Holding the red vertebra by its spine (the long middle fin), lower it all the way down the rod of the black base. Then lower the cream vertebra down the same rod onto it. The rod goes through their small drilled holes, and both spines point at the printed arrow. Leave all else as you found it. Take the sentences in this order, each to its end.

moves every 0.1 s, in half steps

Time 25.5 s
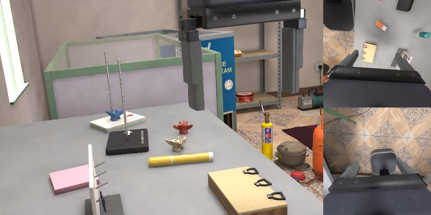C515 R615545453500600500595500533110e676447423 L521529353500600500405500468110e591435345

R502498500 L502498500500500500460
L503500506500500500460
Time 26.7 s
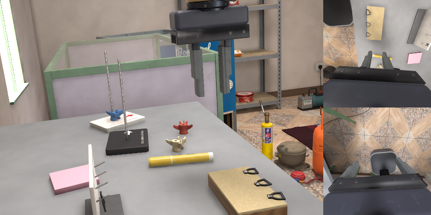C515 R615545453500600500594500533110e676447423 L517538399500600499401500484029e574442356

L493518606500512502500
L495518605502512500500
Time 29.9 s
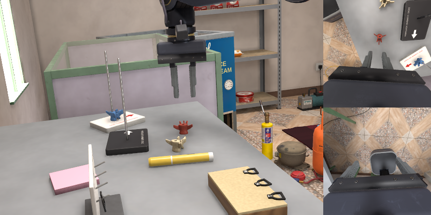C515 R615545453500600500594500533110e676447423 L510557469500600494401500512029e559492411

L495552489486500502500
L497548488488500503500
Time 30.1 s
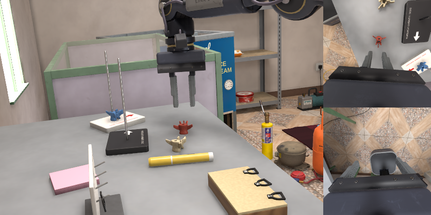C515 R615545453500600500595500533110e676447422 L509563468499599489401501512029e560500414

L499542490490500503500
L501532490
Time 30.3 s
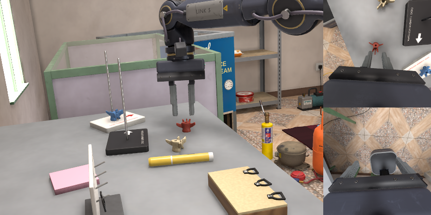C515 R615545453500600500594500533110e676447422 L509567468498599485401500512029e561507416

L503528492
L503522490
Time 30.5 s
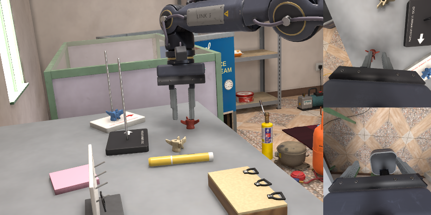C515 R616545453500600500595500533110e676447422 L509569468498599485401500512028e561507416

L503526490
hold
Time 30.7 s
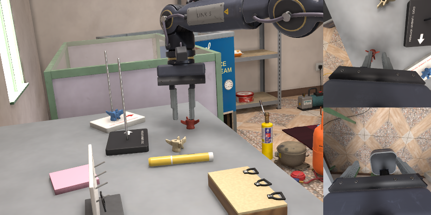C515 R616545453500600500595500533110e676447423 L509569467498599486401499512028e560505416

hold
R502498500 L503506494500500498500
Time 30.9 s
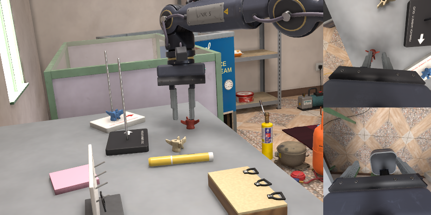C515 R616545453500600500595500533110e676447423 L509569467498599486401500512028e560505415

L504486498502500500500
L502476500506500501500
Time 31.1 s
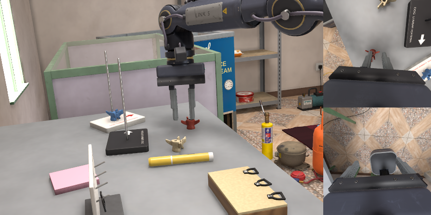C515 R615545453500600500594500533110e676447423 L509569467499599487401501512029e560504415

L504470499510500501500
L509480505510500499500
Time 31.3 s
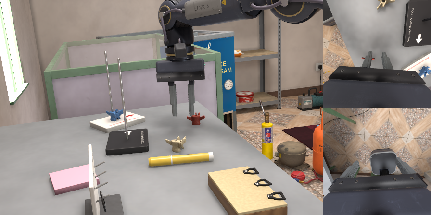C515 R615545453500600500594500533110e676447422 L509566467499600490401500512029e559497412

R502498498 L512488519510500499500
L521492536512500498500
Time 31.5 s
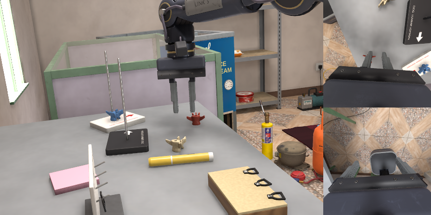C515 R615545453500600500595500533110e676447422 L510565469499600494401500512029e559496412

L524490543514500498500
L521490538514500498500
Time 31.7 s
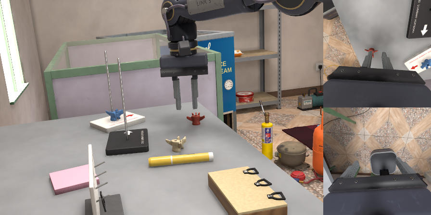C515 R615545453500600500595500533110e676447422 L512564474500600499401500512029e560496413

L515492524510500499500
L509494511
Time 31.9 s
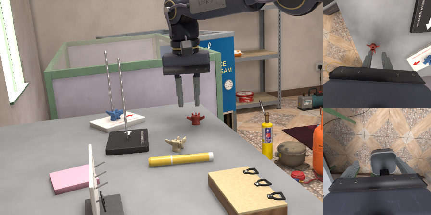C515 R615545453500600500595500533110e676447422 L514563477501600503401500512029e560496413

hold
hold
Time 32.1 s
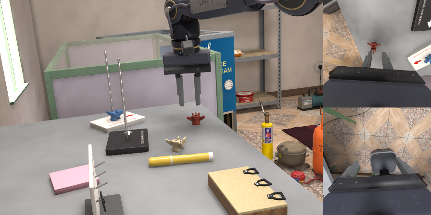C515 R615545453500600500594500533110e676447422 L514563478501600503401501512029e560496413

hold
L506502503500500502500
L511508511498502502500
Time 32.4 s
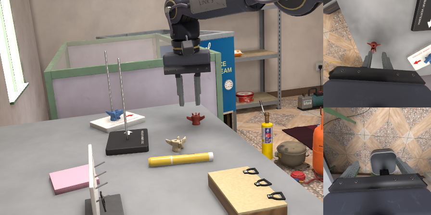C515 R615545453500600500594500533110e676447422 L514563478500600503401500512029e561496414

L518518518496502502500
L521526520496500501500
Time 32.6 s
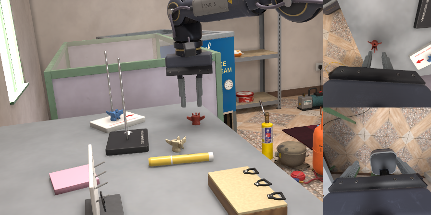C515 R615545453500600500595500533110e676447422 L515564480500600502401500512029e562500416

L516528512
L510528501
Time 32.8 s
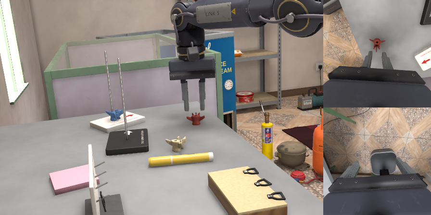C515 R615545453500600500595500533110e676447422 L517569482500600501401500512029e564506419

L503518496500500502500
L503510496
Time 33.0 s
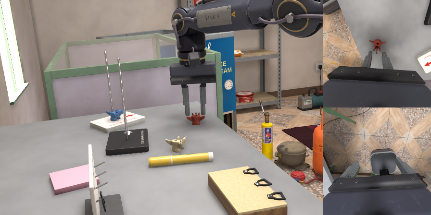C515 R615545453500600500594500533110e676447422 L517571482500600501401500512029e564506418

L504504498
L503500496
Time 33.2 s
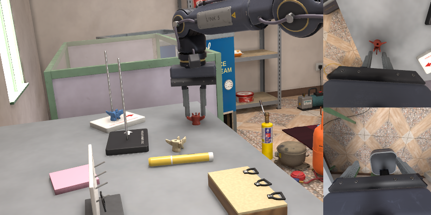C515 R615545453500600500594500533110e676447422 L517572482499600501401499512029e564506418

hold
hold
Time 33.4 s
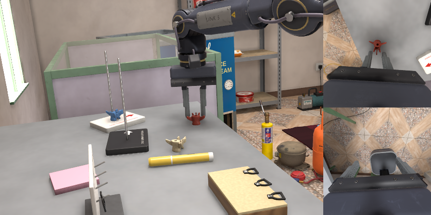C515 R615545453500600500595500533110e676447422 L517572482499600501401499512029e563505418

L504498498500500500472
hold
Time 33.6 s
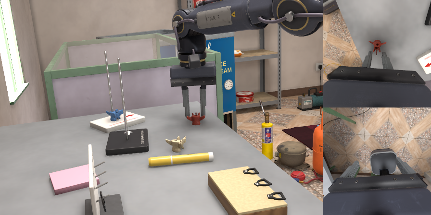C515 R615545453500600500595500533110e676447422 L517572482499600501401499512029e563505418

hold
hold
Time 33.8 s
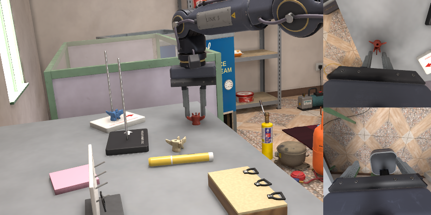C515 R615545453500600500595500533110e676447422 L517572482500600500401500512029e564506418

hold
hold
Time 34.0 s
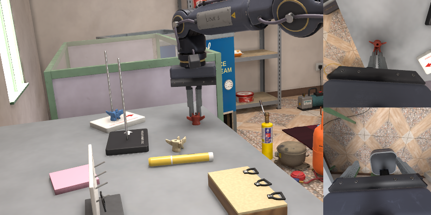C515 R615545453500600500595500533110e676447422 L517572482500600500401500512003e564506418

hold
hold
L504496498
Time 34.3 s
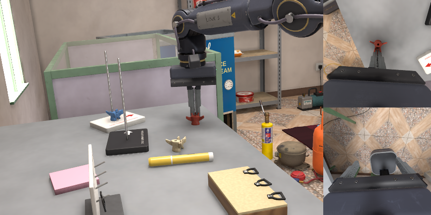C515 R615545453500600500594500533110e676447422 L517572482500600500401500512002e564506418

L504492498500502500500
L505486495500508500500
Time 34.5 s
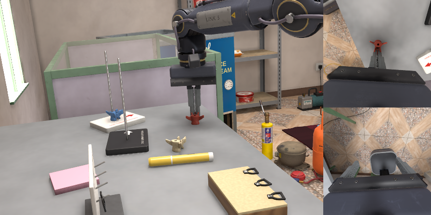C515 R615545453500600500594500533110e676447422 L517572482500600500401500513002e564506418

L511484491500522500500
L513484488500538500500
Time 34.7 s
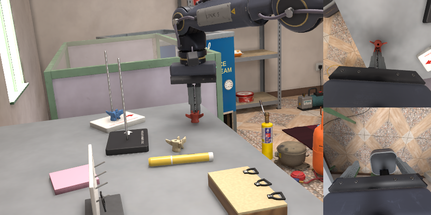C515 R615545453500600500595500533110e676447422 L518570481500600500402500520002e563502417

L516488486500554500500
L518494484500564500500
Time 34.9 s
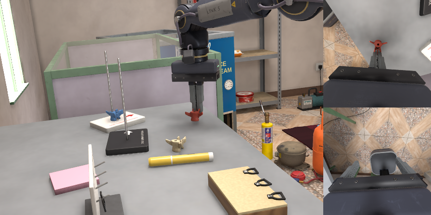C515 R615545453500600500595500533110e676447422 L519569480500600500408500538002e562497415

L518496482500570500500
L518498482500568500500
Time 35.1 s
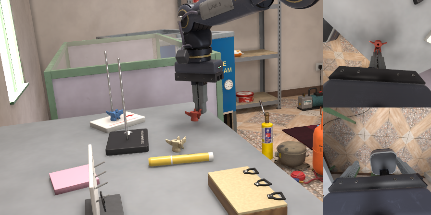C515 R615545453500600500595500533110e676447422 L521569478500600500421500561002e561492413

L518498482500568500500e487478479
L518498482500568500500e485482478
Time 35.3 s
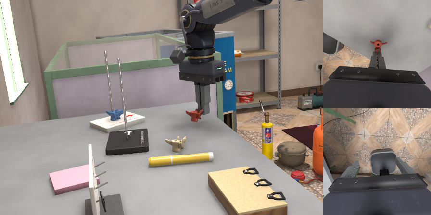C515 R615545453500600500594500533110e676447422 L523569477500600500439500579002e560489410

L516500484500564500500
L516502486500554500500
